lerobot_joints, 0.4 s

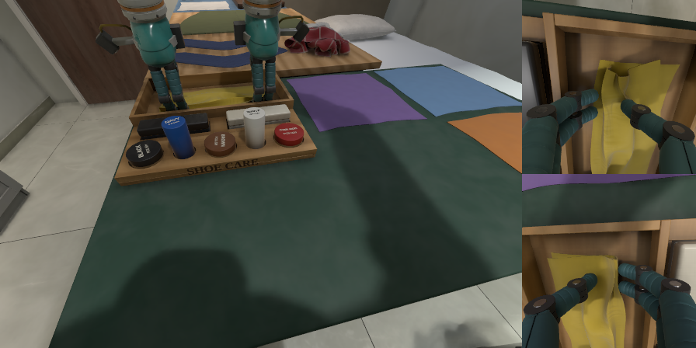R joints 84 30 -83 59 82 -68 -132, 604 -101 837, 18 0 -98, -98 0 -18, 24, tips 0 -23 146, 12 19 146, -12 19 146. L joints 89 25 -90 53 -91 65 48, 606 71 836, 16 0 -99, 99 1 16, 26, tips 0 22 145, 12 -20 146, -12 -21 147. Torso joints 486. Base. Head -12 48. Camera 186 -16 1041, 65 -14 -74, -21 -98 0
{"right_j1.pos": 84.5, "right_j2.pos": 30.1, "right_j3.pos": -82.8, "right_j4.pos": 58.8, "right_j5.pos": 81.6, "right_j6.pos": -68.0, "right_j7.pos": -131.9, "right_grip.pos": 19, "right_thumb_x.pos": 0.0, "right_thumb_y.pos": -22.5, "right_thumb_z.pos": 145.6, "right_index_x.pos": 11.5, "right_index_y.pos": 19.0, "right_index_z.pos": 146.0, "right_middle_x.pos": -11.5, "right_middle_y.pos": 18.7, "right_middle_z.pos": 145.8, "left_j1.pos": 88.9, "left_j2.pos": 24.8, "left_j3.pos": -90.2, "left_j4.pos": 52.7, "left_j5.pos": -90.7, "left_j6.pos": 65.5, "left_j7.pos": 48.3, "left_grip.pos": 21, "left_thumb_x.pos": 0.0, "left_thumb_y.pos": 22.5, "left_thumb_z.pos": 145.3, "left_index_x.pos": 11.5, "left_index_y.pos": -20.3, "left_index_z.pos": 146.3, "left_middle_x.pos": -11.5, "left_middle_y.pos": -20.8, "left_middle_z.pos": 146.7, "t1.pos": 486.5, "forward.pos": 0.0, "left.pos": 0.0, "turn_left.pos": 0.0, "pan.pos": -12.0, "tilt.pos": 48.1}

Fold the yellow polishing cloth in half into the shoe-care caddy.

{"right_j1.pos": 84.7, "right_j2.pos": 31.0, "right_j3.pos": -82.9, "right_j4.pos": 61.2, "right_j5.pos": 81.3, "right_j6.pos": -68.4, "right_j7.pos": -130.4, "right_grip.pos": 24, "right_thumb_x.pos": 0.0, "right_thumb_y.pos": -22.6, "right_thumb_z.pos": 145.7, "right_index_x.pos": 11.5, "right_index_y.pos": 25.4, "right_index_z.pos": 147.4, "right_middle_x.pos": -11.5, "right_middle_y.pos": 26.0, "right_middle_z.pos": 147.4, "left_j1.pos": 89.4, "left_j2.pos": 25.8, "left_j3.pos": -90.3, "left_j4.pos": 54.9, "left_j5.pos": -91.0, "left_j6.pos": 65.5, "left_j7.pos": 49.7, "left_grip.pos": 21, "left_thumb_x.pos": 0.0, "left_thumb_y.pos": 22.4, "left_thumb_z.pos": 145.4, "left_index_x.pos": 11.5, "left_index_y.pos": -21.5, "left_index_z.pos": 146.2, "left_middle_x.pos": -11.5, "left_middle_y.pos": -21.3, "left_middle_z.pos": 147.0, "t1.pos": 486.2, "forward.pos": -0.1, "left.pos": -0.1, "turn_left.pos": 0.0, "pan.pos": -12.0, "tilt.pos": 48.0}
